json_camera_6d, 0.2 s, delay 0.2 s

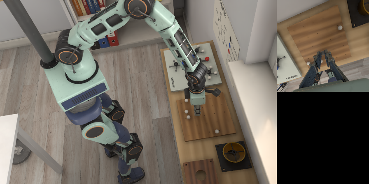R 268 84 1363, 17 55 82, 0 83 -56, 16. Base. Camera 1260, -16 -56 -81
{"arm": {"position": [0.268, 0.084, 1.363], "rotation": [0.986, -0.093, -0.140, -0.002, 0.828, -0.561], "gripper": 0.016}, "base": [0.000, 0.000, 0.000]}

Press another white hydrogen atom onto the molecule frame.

{"arm": {"position": [0.268, 0.003, 1.394], "rotation": [0.986, -0.091, -0.136, -0.001, 0.827, -0.562], "gripper": 0.000}, "base": [0.000, 0.000, 0.000]}
